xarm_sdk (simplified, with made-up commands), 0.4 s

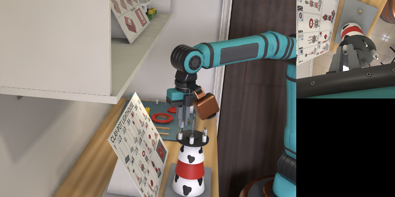R 366 617 1023, 0 0 -100, -58 -81 0, 12. Camera -151 1630 1557, 51 -78 -37, -83 -56 3
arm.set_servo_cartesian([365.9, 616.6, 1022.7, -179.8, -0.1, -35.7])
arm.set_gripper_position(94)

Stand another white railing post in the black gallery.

arm.set_servo_cartesian([365.5, 617.5, 1010.1, -179.7, -0.1, -35.7])
arm.set_gripper_position(2)
